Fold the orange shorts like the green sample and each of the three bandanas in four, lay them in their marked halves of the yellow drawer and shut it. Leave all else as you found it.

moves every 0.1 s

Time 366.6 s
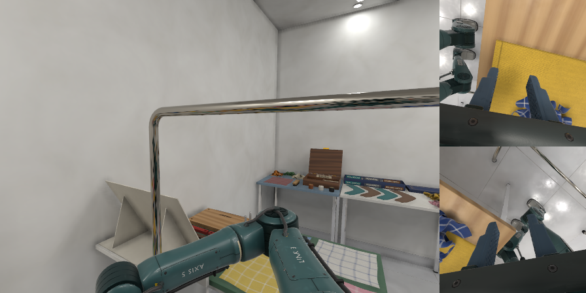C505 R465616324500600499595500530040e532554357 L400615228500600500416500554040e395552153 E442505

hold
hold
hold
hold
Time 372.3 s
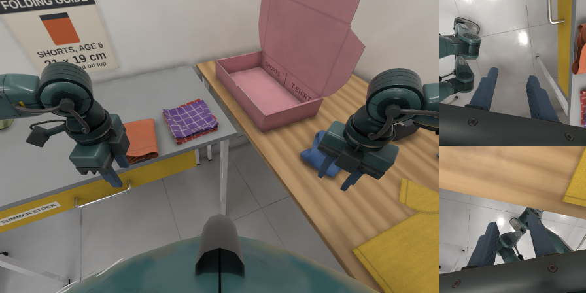C548 R563600314500600499576500435040e627539274 L448600317500600500501500600040e381536282 E500548

B504500574
B503500569
B503500564
B503500558
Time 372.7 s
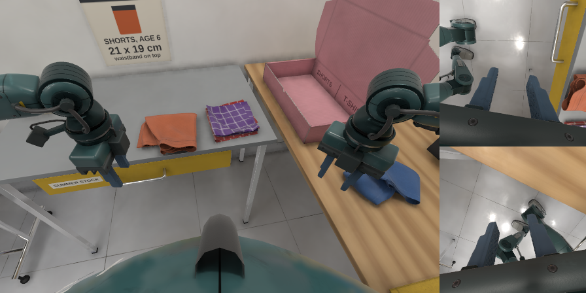C548 R563600314500600499576500435040e627539274 L448600317500600500501500600040e381536282 E500548

B503500551
B502500543
B501500536
B501500528
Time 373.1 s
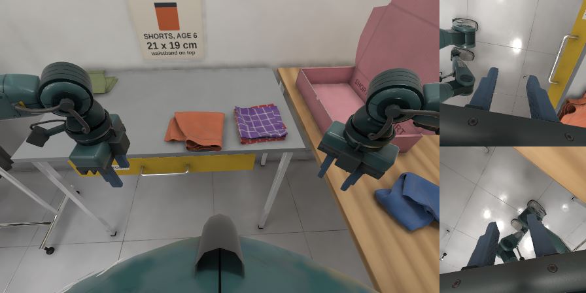C548 R563600314500600499576500435040e627539274 L448600317500600500501500600040e381536282 E500548

B501500520
B501500511
hold
hold
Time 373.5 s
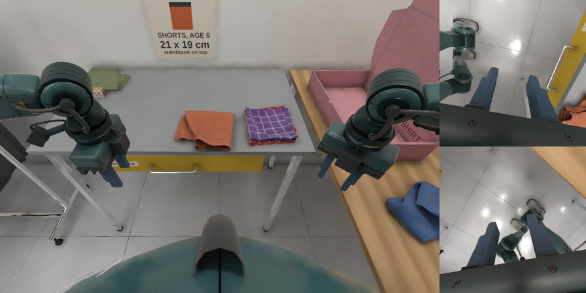C548 R563600314500600499576500435040e627539274 L448600317500600500501500600040e381536282 E500548

hold
hold
L500504503502500500494
L501509507504500500500
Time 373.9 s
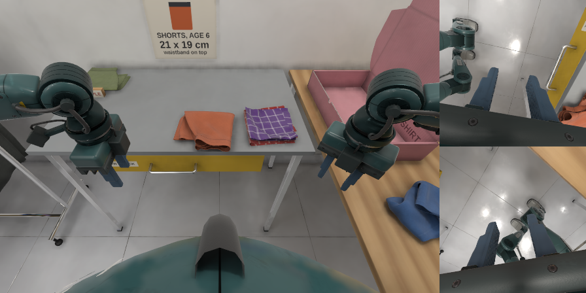C548 R563600314500600500576500435040e627539274 L448600318500600501501499600036e381536282 E500548

L501514512506500500494
L501518516508500500493
L501522518510499500500
L501524518511499500500
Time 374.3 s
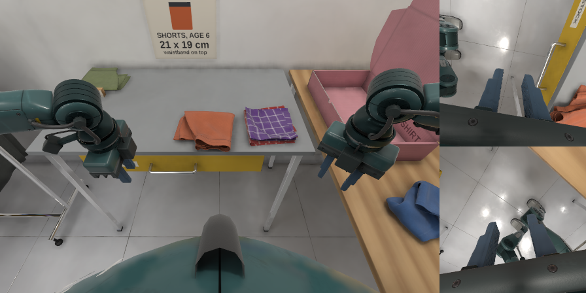C548 R563600314500600500576500435040e627539274 L448608324500599512501488599027e382539283 E500548

L501524519511500500500
L501524520511500500500
L501524519511499500500
L502524519511499500500
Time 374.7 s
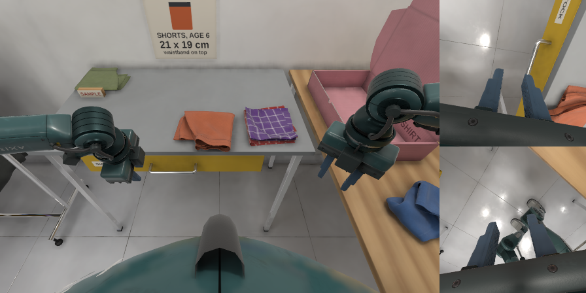C548 R563600314500600500576500435040e627539274 L449618332500596528500472596027e384544285 E500548

L501524519509500500500
L501525519508500500500
L501525518507500500500e508511507
L501525518506500500500
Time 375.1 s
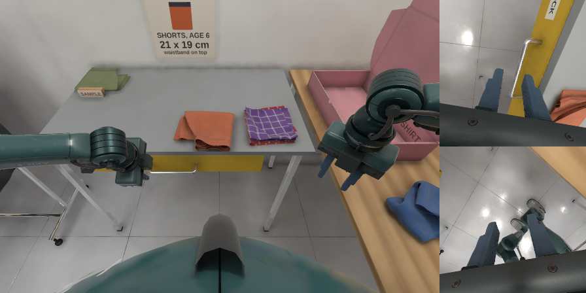C548 R563600314500600500576500435040e627539274 L450629340500592539500461592027e387550287 E500548

L501525518506500500500
L501525518506500500500
L501523517505500500500
L501521515505500500500
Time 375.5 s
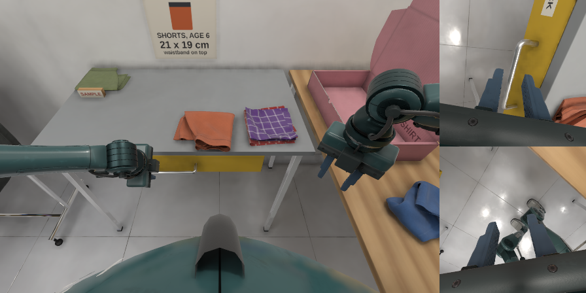C548 R563600314500600500576500435040e627539274 L450640347500589546500454589027e391556290 E500548

L500517511504500500500
L500512508503500500500
L500506504
hold
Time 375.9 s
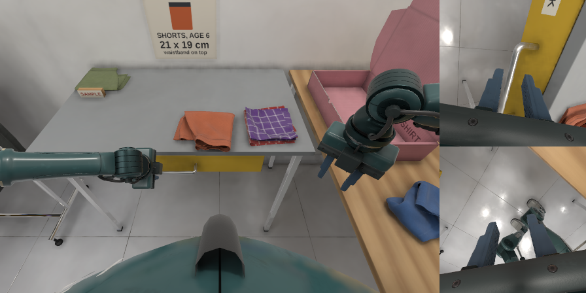C548 R563600314500600500576500435040e627539274 L450645351500587550500450587027e393560291 E500548

hold
L500503502
L500507505
L500511508
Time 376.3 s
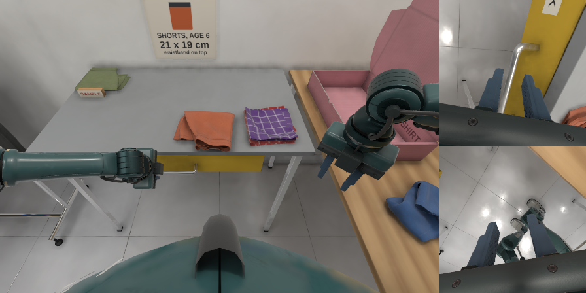C548 R563600314500600500576500435040e627539274 L450647352500587550500450587027e394561291 E500548

L500514509
L500517510
L500516510
L500513508
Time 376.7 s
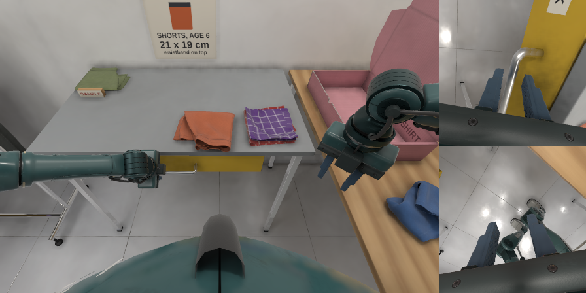C548 R563600314500600500576500435040e627539274 L450654356500587550500450587027e398564293 E500548

L500509505
L500504503
hold
L500500500
hold
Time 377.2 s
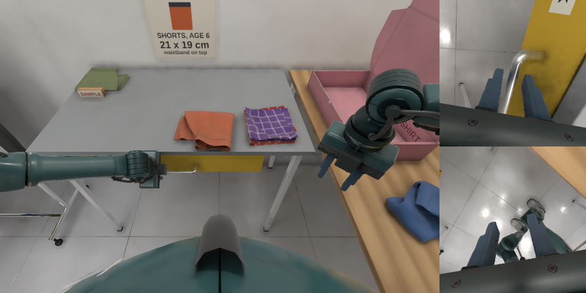C548 R563600314500600500576500435040e627539274 L450656357500587550500450587027e399566294 E500548

L500500500500500500495
hold
L500500500500500500495
hold
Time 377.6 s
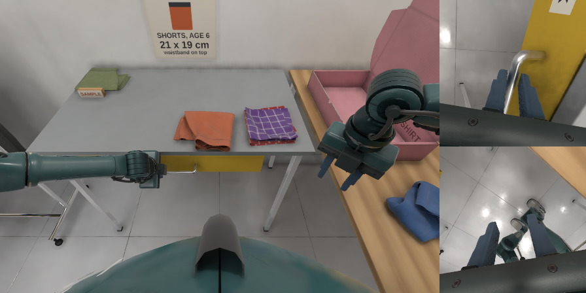C548 R563600314500600500576500435040e627539274 L450656357500587550500450587017e399566294 E500548

L500500500500500500495
hold
L500500500500500500497
hold
L500500500500500500497
L500500501500500500497
L500500501500500500497e501497502
L500500501500500500497
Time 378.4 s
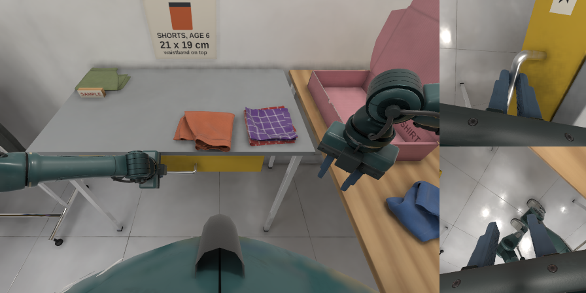C548 R563600314500600500576500435040e627539274 L450656357500587550500450587012e399565294 E500548

L500500500500500500497
L500500500500500500497
L500500498500500500497
L500500496501500500497
L500500493501500500505
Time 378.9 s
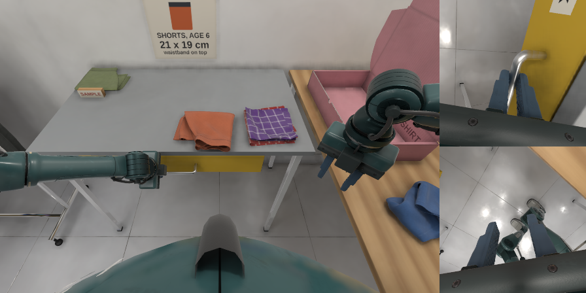C548 R563600314500600499576500435040e627539274 L450656357500586550500450586012e399565294 E500548

L501500492
L501500493
L501500493
L501500492
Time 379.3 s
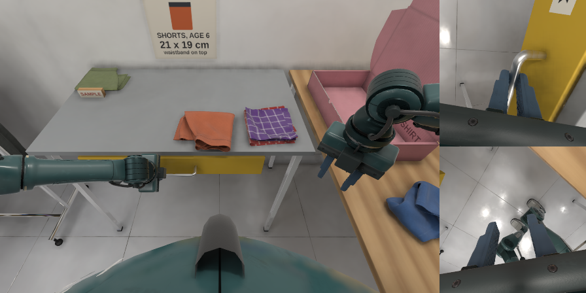C548 R563600314500600499576500435040e627539274 L450656354500586551500449586012e398566292 E500548

L501500492
hold
hold
hold
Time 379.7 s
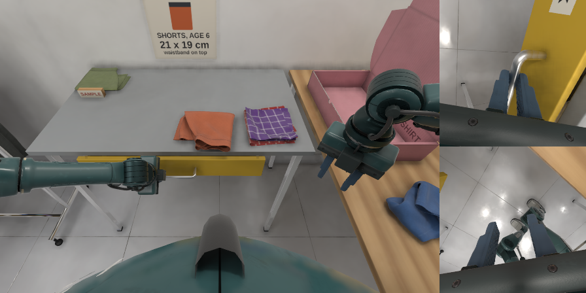C548 R563600314500600500576500435040e627539274 L450656353500586551500449586012e397566292 E500548

L501500496
L501500492498500500500
L501500487
L501500482497500500500
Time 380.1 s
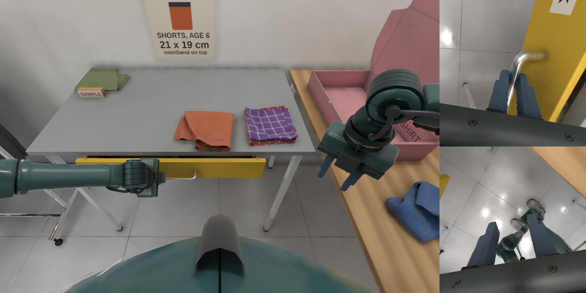C548 R563600314500600499576500435040e627539274 L450656349500587550500450587012e396566291 E500548

L501500477496500500500
L501500475495500500500
L501501474495500500500
L501501475496500499500
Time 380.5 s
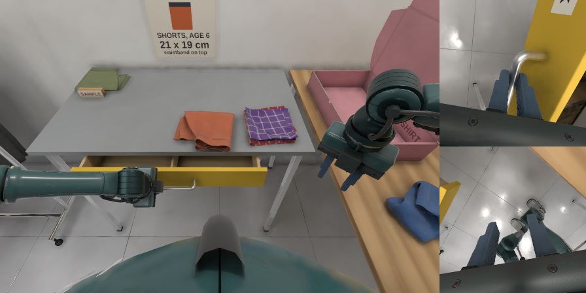C548 R563600314500600499576500435040e627539274 L450656340499589545500455589012e393565289 E500548

L502501474496500499500
L502501474495500500500
L502501474495500500500
L502501474495500499500
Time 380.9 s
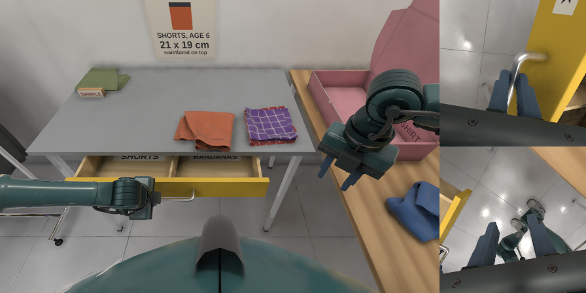C548 R563600314500600500576500435040e627539274 L450656331499591541500459591012e391565286 E500548

L502501474495500499500
L502502474495500499500
L502502474495500499500
L502502473495500499500
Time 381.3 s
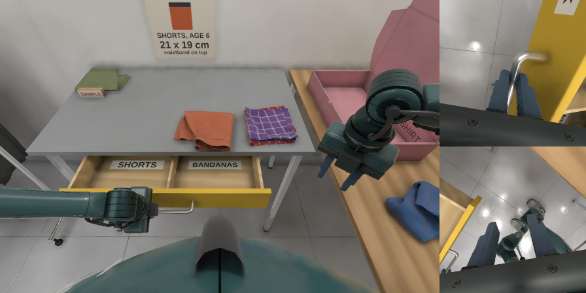C548 R563600314500600500576500435040e627539274 L450655319499594535500465594012e388566283 E500548

L502502474495500499500
L502502475495500499500
L502502479496500499500
L502502483497500499500
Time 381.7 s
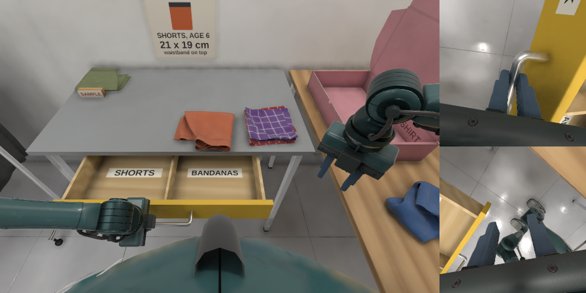C548 R563600314500600500576500435040e627539274 L450655311499595531500469595012e386566280 E500548

L502502489497501499500
hold
hold
hold
L502502497
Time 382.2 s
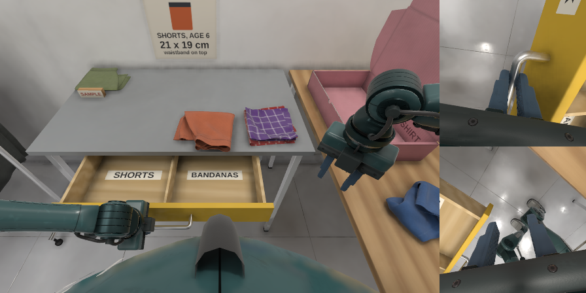C548 R563600314500600500576500435040e627539274 L450655309500596529500471596012e386566279 E500548

L502502495
L502502493
L502502492498500499500
L502502492
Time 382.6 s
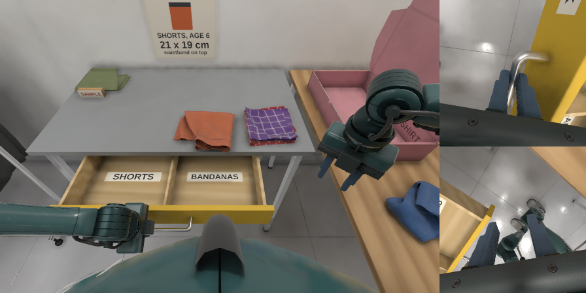C548 R563600314500600500576500435040e627539274 L450655307500596528500472596012e385566279 E500548

L502502492
L502502492498500500500
L503502492
L503503492
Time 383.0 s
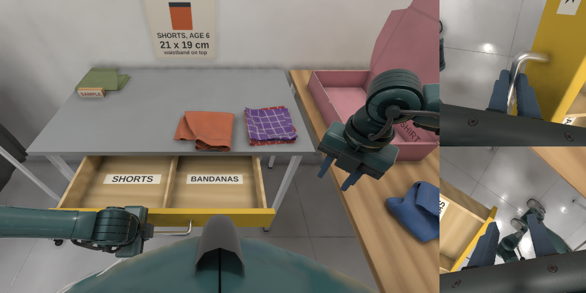C548 R563600314500600500576500435040e627539274 L450655304499596527500473596012e385566278 E500548

L503503491498501499500
L503503491
L503503492498500499500
L503503492498500499500
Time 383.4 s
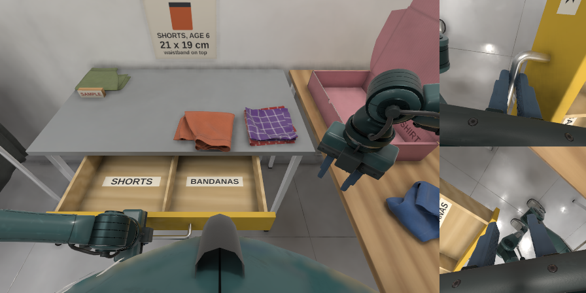C548 R563600314500600500576500435040e627539274 L450655302499596527500473596012e385567278 E500548

L503503492
L503503491498500499500
L503503491
L503503492498501499500
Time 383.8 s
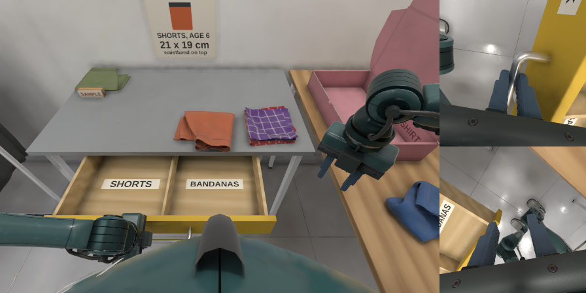C548 R563600314500600500576500435040e627539274 L450655299499597526500474597012e384567277 E500548

L503503492
L503503491498500499500
L503503491497500499500
L503503491
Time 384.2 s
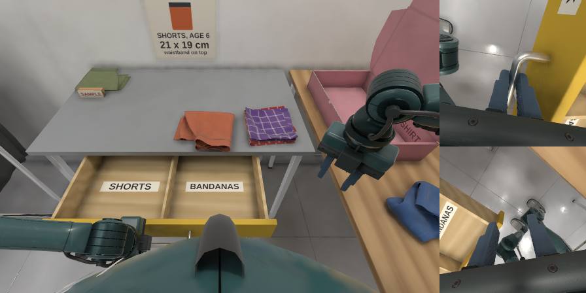C548 R563600314500600500576500435040e627539274 L450655297499597524500476597012e384567276 E500548

L503503492
L503503491
L503503491498501499500
L503504491
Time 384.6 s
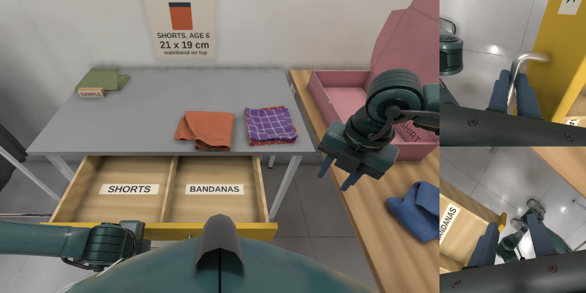C548 R563600314500600500576500435040e627539274 L450655294499597523500477597012e384567275 E500548

L503504492498500499500
L503504492
L504504492498500499500
L504504491
